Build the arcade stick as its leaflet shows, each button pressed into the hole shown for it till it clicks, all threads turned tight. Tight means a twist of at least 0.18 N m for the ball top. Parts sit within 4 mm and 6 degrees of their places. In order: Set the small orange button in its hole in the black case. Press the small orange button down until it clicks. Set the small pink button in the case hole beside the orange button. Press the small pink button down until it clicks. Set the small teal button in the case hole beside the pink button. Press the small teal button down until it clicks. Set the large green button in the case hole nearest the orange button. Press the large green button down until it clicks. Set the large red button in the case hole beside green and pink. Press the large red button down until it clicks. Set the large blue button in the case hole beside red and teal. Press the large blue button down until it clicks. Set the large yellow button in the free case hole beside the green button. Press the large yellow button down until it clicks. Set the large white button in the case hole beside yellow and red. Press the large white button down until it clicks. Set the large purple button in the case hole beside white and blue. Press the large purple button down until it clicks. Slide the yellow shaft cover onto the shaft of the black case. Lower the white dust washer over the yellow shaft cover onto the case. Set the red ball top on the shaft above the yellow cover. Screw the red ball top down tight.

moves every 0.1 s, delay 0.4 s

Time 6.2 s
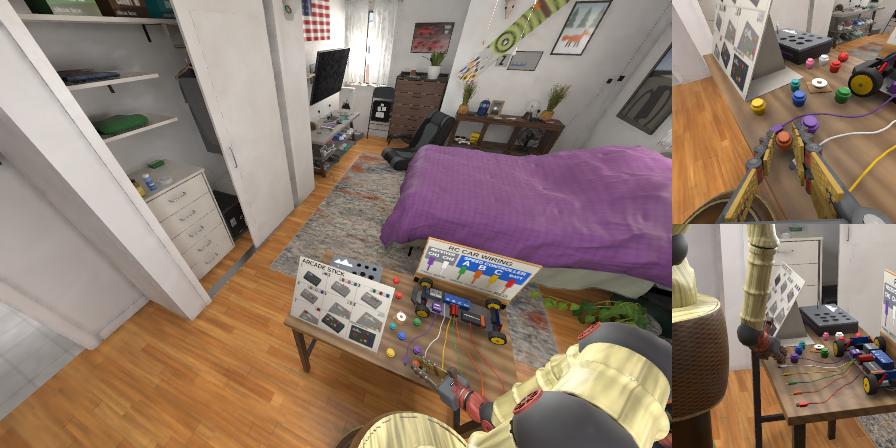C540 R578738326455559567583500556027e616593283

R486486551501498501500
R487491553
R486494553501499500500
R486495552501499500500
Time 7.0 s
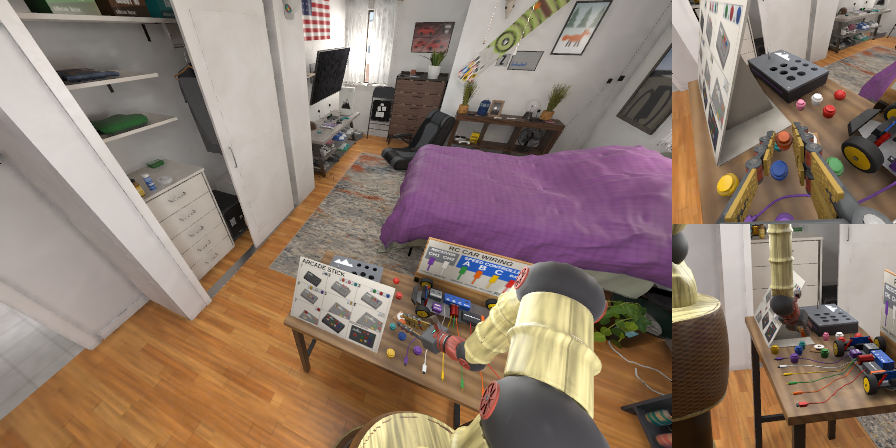C540 R569725364452559565581500559027e592581305

R482496552
R480496551500499499500
R479496550500499499500
R477496549501499500500
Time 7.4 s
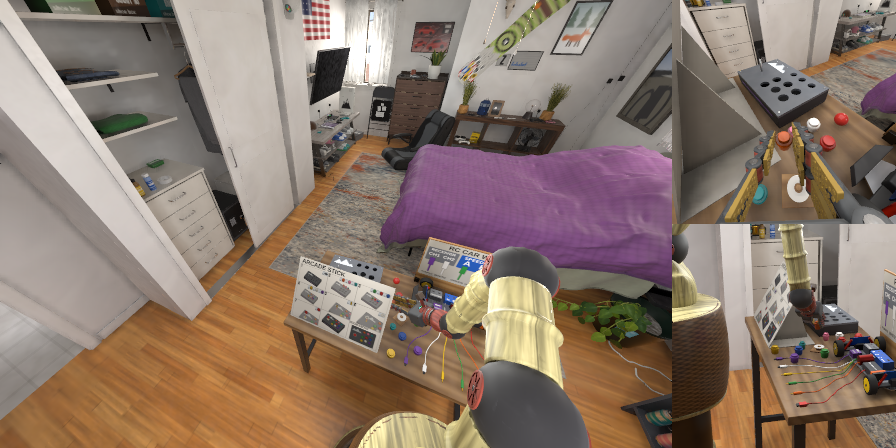C540 R562724386451559564580500560027e583583315

R475497547501499500500
R473497547501499500500
R472497546500499500500
R472498545500499500500
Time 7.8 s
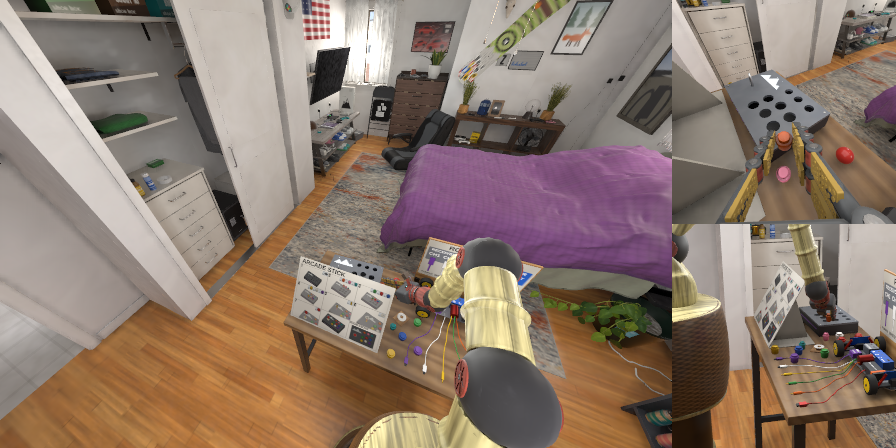C540 R553723408450559563578500562027e575586323

R473499543
R476501539
R482502529501500500500
R490502518
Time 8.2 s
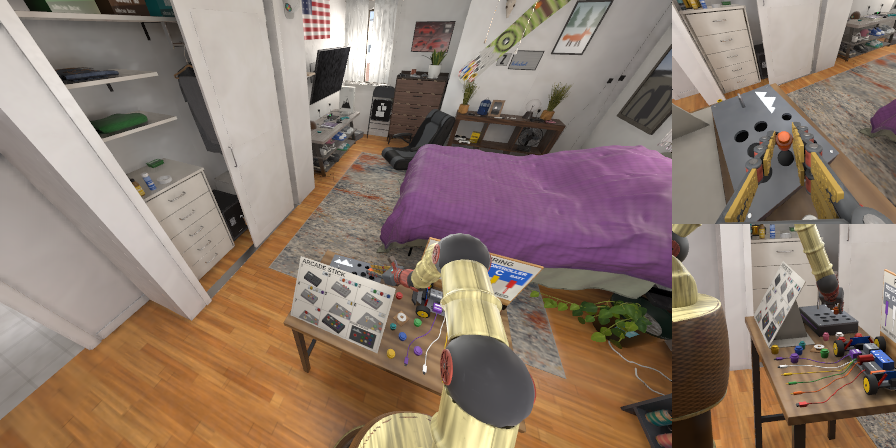C540 R541722427448559562577501564027e567591331

R497501507
R501500501
hold
hold
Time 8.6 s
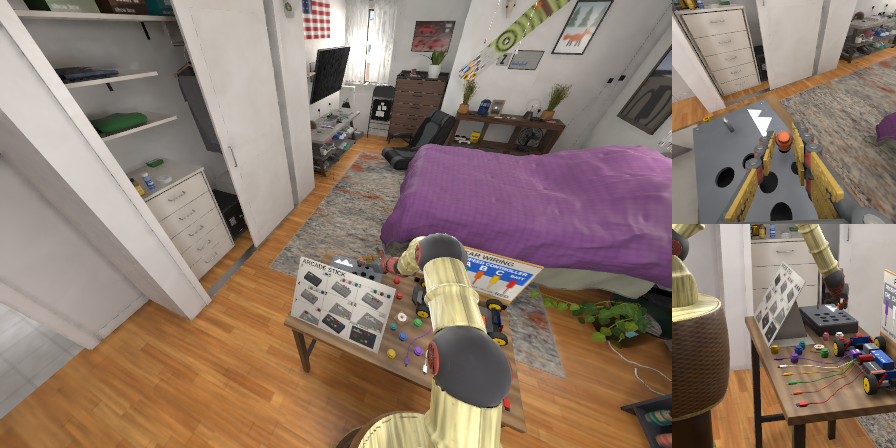C541 R533723440448559562577500564027e561597336

hold
hold
R501498499
hold
R501498499
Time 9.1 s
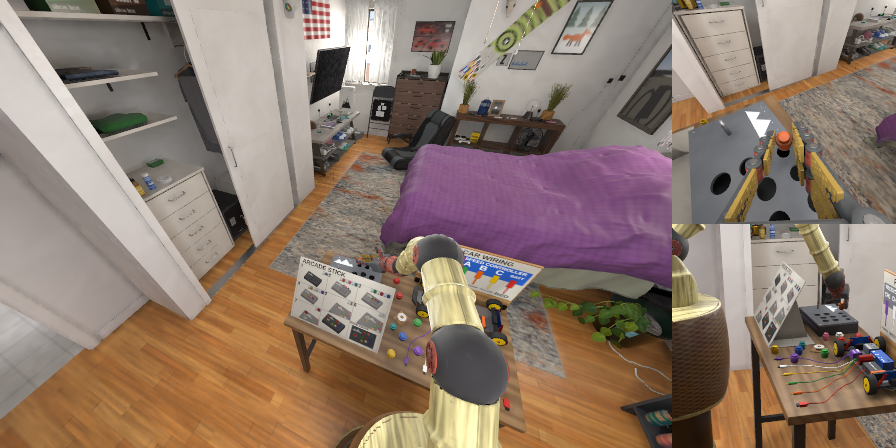C541 R533724441448559562577500564027e561598336

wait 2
R500503497
R499507496
R499509496
R499507497
R500506498
R500505499
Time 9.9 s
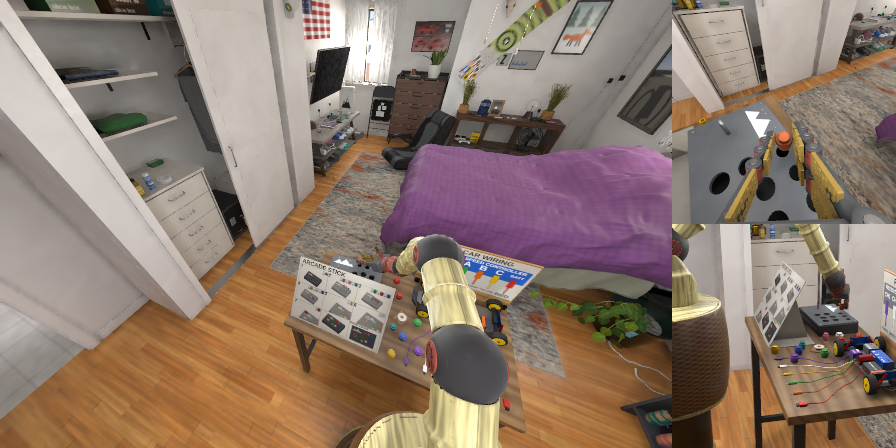C540 R533725440448559562577500564027e561599337

R500502499
R500499499500500500510
R500499499500500500508
hold
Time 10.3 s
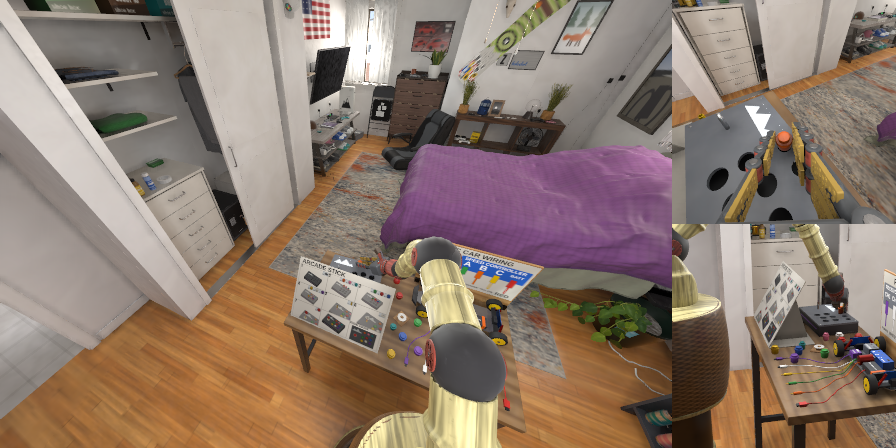C541 R533729440448559562577500564027e561602338

hold
hold
hold
R500498499
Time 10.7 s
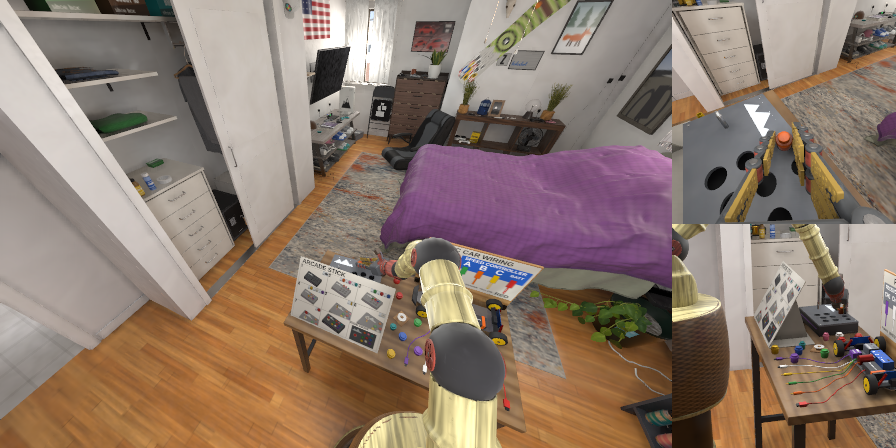C540 R533729440448559562577500564027e561602338

R499491498
R497485496500499500500
R490485493500496500500
R484494489500493500500
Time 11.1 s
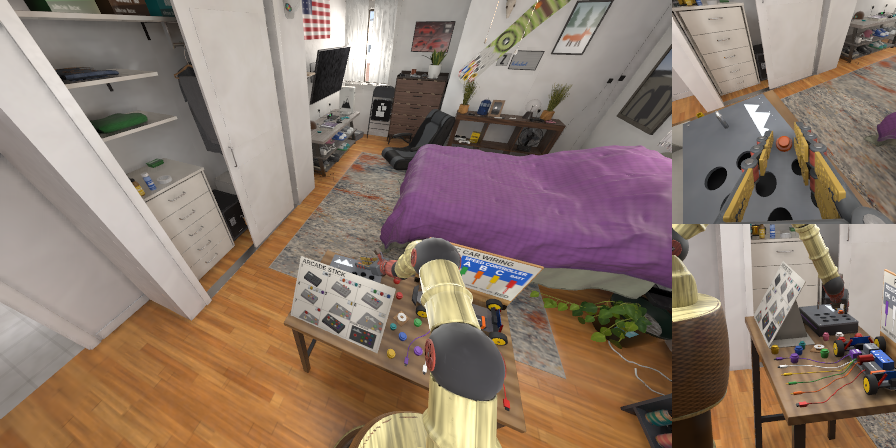C540 R533729440448559562577500564035e561602338

R487501491
R494505495500498500500
R498508497
R499513495
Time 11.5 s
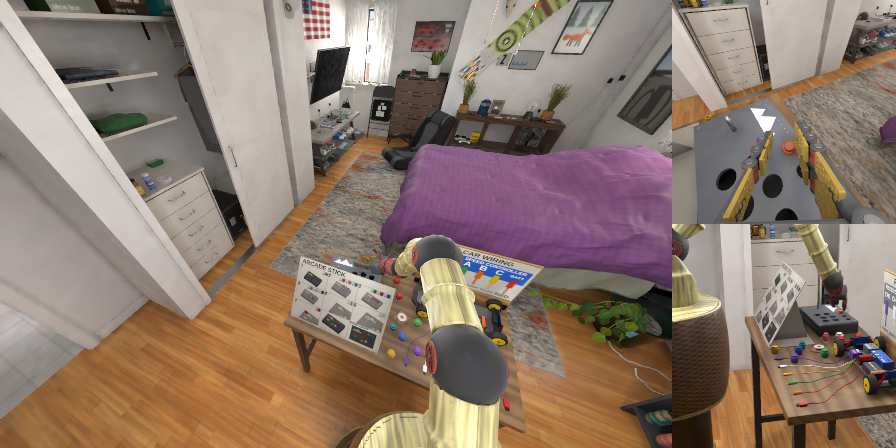C540 R529725438445559559573500568035e560598337

R500518494
R499521494
R499521493
R498521493
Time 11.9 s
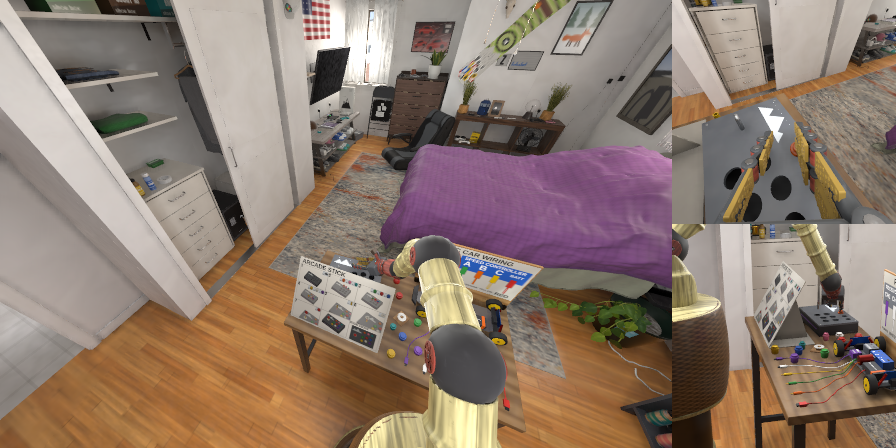C540 R528726438444558560572499569035e559600338

hold
hold
hold
hold
